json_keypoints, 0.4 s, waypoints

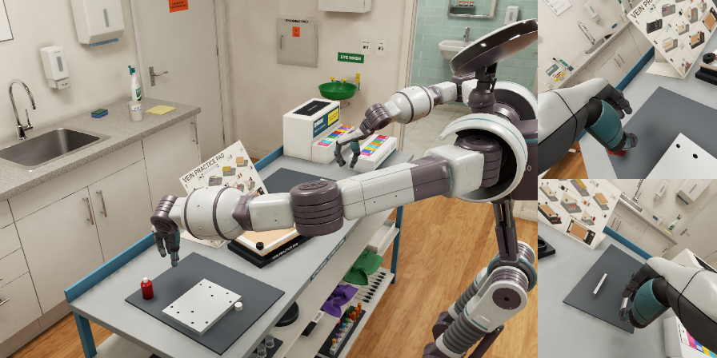R 598 -280 165, 0 1 -100, 100 -5 0, 24, tips 21 35 153, 30 80 155, 6 80 154. L 837 587 134, 0 -2 -100, -90 44 -1, 46, tips 21 -25 154, 33 -91 155, 9 -91 155. Base. Camera -115 1495 1023, 48 -76 -44, -85 -52 -3
{"right": {"points": [598.6, -281.0, 285.0, 576.3, -279.1, 165.0, 620.6, -281.2, 165.0], "thumb": [21.3, 35.4, 152.8], "index": [30.0, 80.2, 154.7], "middle": [5.9, 80.2, 154.3]}, "left": {"points": [836.1, 588.5, 253.8, 807.3, 601.0, 133.4, 866.1, 572.1, 134.2], "thumb": [20.9, -25.3, 153.7], "index": [33.5, -91.2, 154.5], "middle": [9.5, -91.4, 154.8]}, "base": [0.0, 0.0, 0.000]}

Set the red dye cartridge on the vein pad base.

{"right": {"points": [598.8, -281.1, 284.1, 576.1, -279.1, 164.2, 620.9, -281.2, 164.1], "thumb": [21.4, 34.7, 152.9], "index": [30.0, 80.3, 154.7], "middle": [6.0, 79.6, 154.3]}, "left": {"points": [869.6, 661.1, 227.4, 838.5, 670.6, 107.3, 901.7, 651.8, 107.6], "thumb": [21.0, -25.0, 153.8], "index": [33.5, -91.3, 154.5], "middle": [9.4, -91.5, 154.8]}, "base": [-0.1, 0.1, 0.000]}
